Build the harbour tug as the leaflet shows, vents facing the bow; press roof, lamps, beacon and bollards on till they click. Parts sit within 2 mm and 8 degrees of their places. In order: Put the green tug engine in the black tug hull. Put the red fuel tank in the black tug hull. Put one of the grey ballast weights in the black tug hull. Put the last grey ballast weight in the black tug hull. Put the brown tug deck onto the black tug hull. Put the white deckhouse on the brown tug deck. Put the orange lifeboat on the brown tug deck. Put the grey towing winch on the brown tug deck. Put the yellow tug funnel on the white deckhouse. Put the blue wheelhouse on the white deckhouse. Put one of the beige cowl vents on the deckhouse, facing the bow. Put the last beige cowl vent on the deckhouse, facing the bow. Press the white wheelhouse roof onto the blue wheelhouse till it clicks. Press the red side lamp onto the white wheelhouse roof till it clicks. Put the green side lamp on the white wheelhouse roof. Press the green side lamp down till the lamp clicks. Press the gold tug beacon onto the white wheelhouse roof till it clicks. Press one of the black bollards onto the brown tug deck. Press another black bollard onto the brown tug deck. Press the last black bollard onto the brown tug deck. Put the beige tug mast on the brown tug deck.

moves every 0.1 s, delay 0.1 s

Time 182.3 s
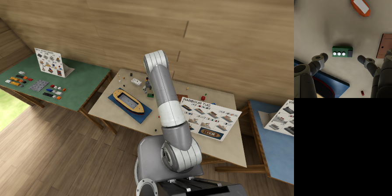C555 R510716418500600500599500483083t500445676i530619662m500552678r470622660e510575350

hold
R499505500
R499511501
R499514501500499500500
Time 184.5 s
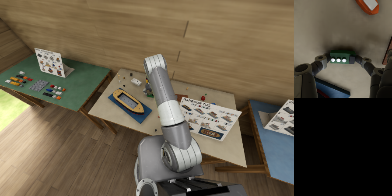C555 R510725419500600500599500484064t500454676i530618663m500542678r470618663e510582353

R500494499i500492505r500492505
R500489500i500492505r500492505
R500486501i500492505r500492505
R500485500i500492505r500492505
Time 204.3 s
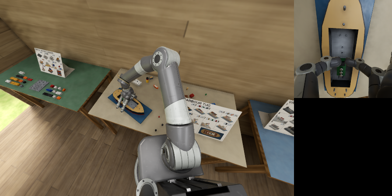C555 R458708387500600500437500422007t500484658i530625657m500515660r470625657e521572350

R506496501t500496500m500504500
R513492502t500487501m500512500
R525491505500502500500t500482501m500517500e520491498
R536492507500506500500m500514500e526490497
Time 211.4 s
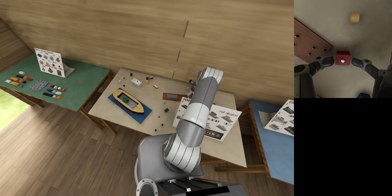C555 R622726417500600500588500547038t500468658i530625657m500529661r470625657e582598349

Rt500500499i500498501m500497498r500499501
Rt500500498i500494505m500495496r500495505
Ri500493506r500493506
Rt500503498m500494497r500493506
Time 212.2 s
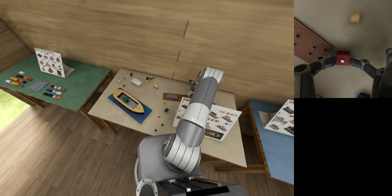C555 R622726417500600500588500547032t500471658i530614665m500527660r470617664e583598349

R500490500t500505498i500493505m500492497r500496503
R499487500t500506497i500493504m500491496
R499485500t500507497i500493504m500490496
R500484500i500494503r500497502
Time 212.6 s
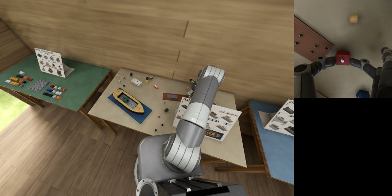C555 R622722417500600500588500547032t500471658i530606671m500526660r470611668e582594348

R500486500i500493503r500496502
R500489500
R500494500i500495502r500496502
Ri500497502r500494504
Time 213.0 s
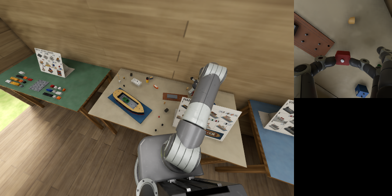C555 R622716417500600500588500547031t500471659i530598674m500526660r470607670e581590347

Rr500493504
hold
R499499500r500498501
R495495499r500498500
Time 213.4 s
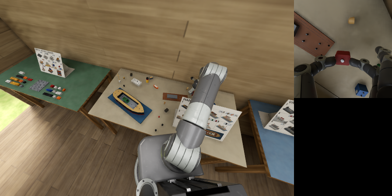C555 R622716417500600500588500547031t500471659i530595676m500526660r470600674e581590347

R488491498
R477489496500498500500
R467490494500495500500m500491497r500496502
R459490493500492500500
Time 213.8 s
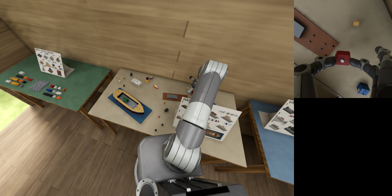C555 R617713416500600500588500548031t500471659i530595676m500526660r470598675e578584347

R454492491499488500500e483474495
R453493491499486500500
R453494492499485500500
R454495492499484501500
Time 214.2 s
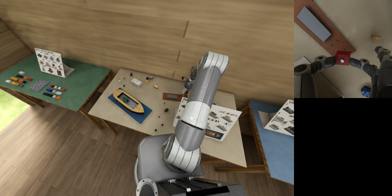C555 R597709413501600500578499562031t500471659i530595676m500526660r470594677e571573345

R455496492500483501500
R456497491500483500500
R456497491499482500500
R456497493499482501500
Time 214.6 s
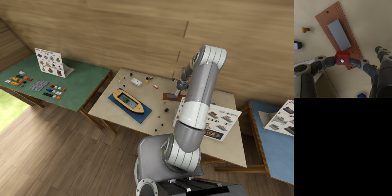C555 R577707409501600501560499580031t500471659i530595676m500526660r470594677e562566344

R457497493499482501500
R458497492500481500500
R458498492500480500500
R458498492499480501500
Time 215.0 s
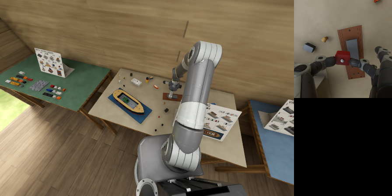C555 R558706406500600500534500594031t500471659i530595676m500526660r470594677e555561342

R459498492499481501500
R459498493500481500500
R458498493500481500500
R457498492500481500500e487497499
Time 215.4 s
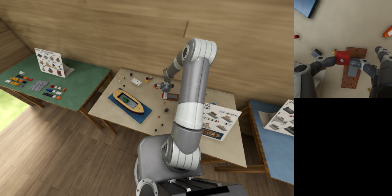C555 R540705402500600500504500600031t500471659i530595676m500526660r470594677e548558342

R458498492500480500500
R458498492500481500500t500508496m500491498
R457499492500481500500
R457499493500481500500
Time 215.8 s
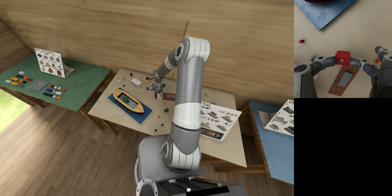C555 R521704399500600500475500597031t500471659i530595676m500526660r470594677e541557342

R457499492499482501500
R456499492500483501500
R455500492500483500500
R454500492500483500500
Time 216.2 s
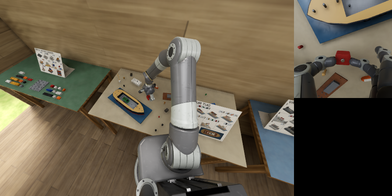C555 R502704395500600500449500586032t500471658i530595676m500526661r470594677e533558342

R454501492500485500500
R453501491500486500500
R452501491500487500500
R452504491500490500500
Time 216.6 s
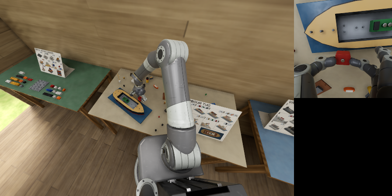C555 R481704392500600500429500571032t500471658i530595676m500526661r470594677e522560343

R455506492501493501500
R465508494
R477510495
R489507498500500500500
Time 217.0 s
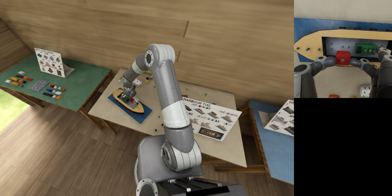C555 R462707388500600500422500563031t500471658i530595676m500526661r470594677e512565344

hold
hold
hold
hold
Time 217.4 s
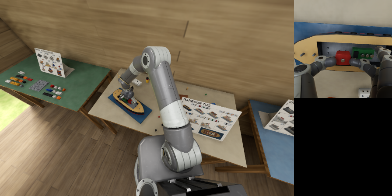C555 R459709388500600500422500563031t500471658i530595676m500526661r470594677e509566344

hold
R501502499
R501504499
R501508500
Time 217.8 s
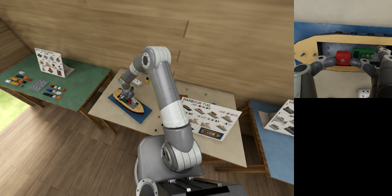C555 R459710387500600500422500563031t500471658i530595676m500526661r470594677e509566344

R500511500
R500512500
R500511500
R500509500e501508505
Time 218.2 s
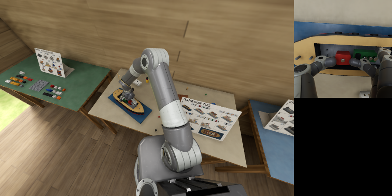C555 R459714388500600500422500563031t500471658i530595676m500526661r470594677e508569346

R500507500
hold
hold
Rt500506497m500490495
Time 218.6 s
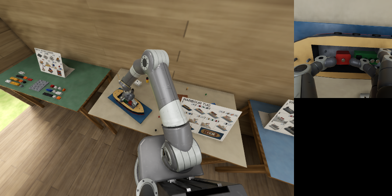C555 R459716388500600500422500562031t500472658i530595676m500527661r470594677e508571347

hold
Rt500505498m500492496
Rt500502499m500497499
Rt500499500m500501500
Rt500498500m500502500
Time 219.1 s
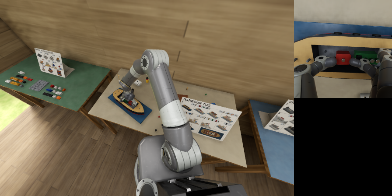C555 R459716388500600500422500562031t500472658i530595676m500527661r470594677e508571347

Rt500496500m500504500
Rt500496500m500505500
hold
R501497500
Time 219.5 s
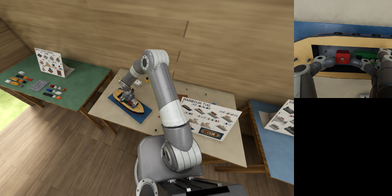C555 R459716388500600500422500562037t500469658i530595676m500530661r470594677e508571347

R501493500
R500489500
R500485500
R500483500
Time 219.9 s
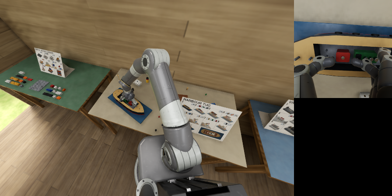C555 R459714387500600500422500562040t500468658i530595676m500532661r470594677e509570346

R500482500r500501500
R500485499i500515492r500515492
R500487500i500517491m500499499r500519490
R500493500i500520487r500517490
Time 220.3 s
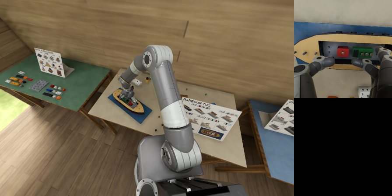C555 R460706387500600500422500563041t500467657i530597675m500532661r470597676e511565344

Ri500515489r500514490
Ri500513490
Ri500509493r500508493
R501500500t500497500m500502499r500506495
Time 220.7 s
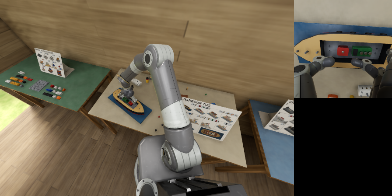C555 R459705387500600500422500563040t500467658i530619661m500531660r470614666e511564343

R506498499r500506495
R513496498500501500500i500501499m500502500r500505496
R523496496500505500500r500505496
R532499495501510499500r500505496
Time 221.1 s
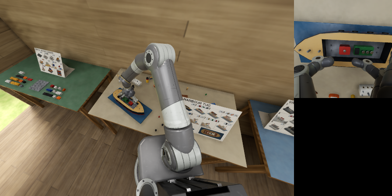C555 R462704387500600500422500563044t500465658i530624657m500533660r470617664e513562342

R539501494503516499500r500505496
R543502492503520499500r500505496
R544502492503523498500
R543503493504526497500
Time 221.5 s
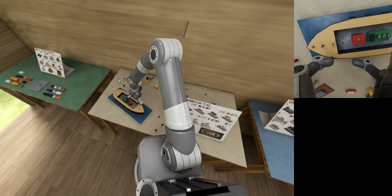C555 R479704384501600504439498579045t500465658i530624657m500533660r470623659e517556338

R541503493504527496500r500502498
R540503493503527496500
R540504493503527496500
R540505493503528495500
